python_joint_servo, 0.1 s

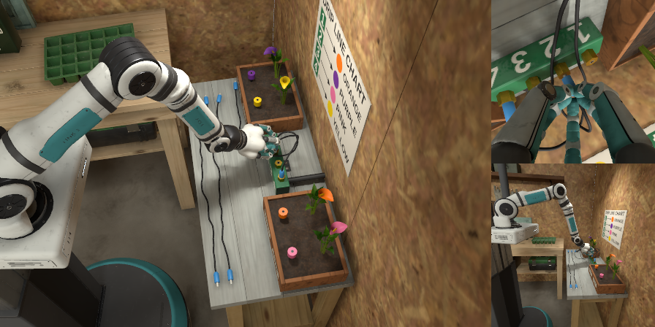R joints -35 62 98 9 -29 -4, 636 380 110, 65 36 -67, 58 32 75, 9, tips 0 -11 146, 10 -3 146, 8 11 147, -8 10 147, -10 -3 146. Torso joints 871. Base. Camera 573 -483 1342, -1 54 -84, 100 0 -2
arm.servo_j([-0.610, 1.089, 1.716, 0.159, -0.510, -0.064])
arm.gripper.move(0.009)
arm.move_thumb(0.000, -0.011, 0.146)
arm.move_index(0.010, -0.003, 0.146)
arm.move_middle(0.008, 0.011, 0.147)
arm.move_ring(-0.008, 0.010, 0.147)
arm.move_little(-0.010, -0.003, 0.146)
torso.move(0.871)
base.move(0.000, 0.000, 0.000)

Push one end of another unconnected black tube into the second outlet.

arm.servo_j([-0.611, 1.111, 1.700, 0.159, -0.510, -0.063])
arm.gripper.move(0.000)
arm.move_thumb(0.000, 0.000, 0.140)
arm.move_index(-0.006, 0.002, 0.136)
arm.move_middle(-0.002, -0.003, 0.136)
arm.move_ring(0.004, -0.005, 0.135)
arm.move_little(0.004, 0.001, 0.136)
